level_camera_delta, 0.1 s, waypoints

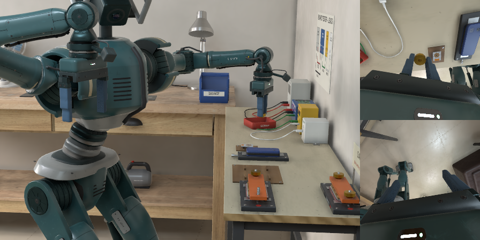R -208 266 1300, 0 100 0, -50 0 -87, 110. L 305 439 2157, 1 100 1, -44 1 -90, 29. Base. Camera 1362, 0 21 98, 100 -1 0

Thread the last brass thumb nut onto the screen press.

R500500500500500500500 L480500380499464501492 B500500500
